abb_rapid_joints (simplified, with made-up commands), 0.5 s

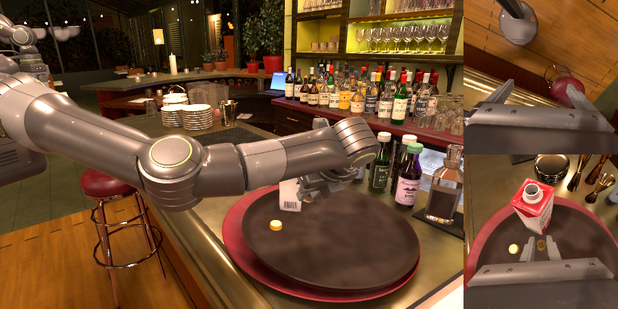R joints 20 73 47 -76 94 -89, 469 -646 80, 35 51 -79, 82 -57 0, 23. L joints 4 144 137 -44 57 -149, 311 318 246, 0 0 -100, 0 100 0, 110. Torso joints 886. Camera -77 -886 414, 71 60 -37, 62 -78 -5
T_ROB_R: MoveAbsJ [20.1,73.3,47.3,-76.3,93.6,-88.6], v10, fine, tool0;
T_ROB_R: g_MoveTo 22.9;
T_ROB_L: MoveAbsJ [3.9,144.2,136.8,-44.0,57.0,-148.5], v10, fine, tool0;
T_ROB_L: g_MoveTo 110.0;
Set_torso [886.1];

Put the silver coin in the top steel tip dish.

T_ROB_R: MoveAbsJ [17.3,81.8,53.8,-68.4,91.6,-77.3], v150, fine, tool0;
T_ROB_R: g_MoveTo 21.4;
T_ROB_L: MoveAbsJ [3.9,144.1,136.8,-44.2,57.1,-148.5], v10, fine, tool0;
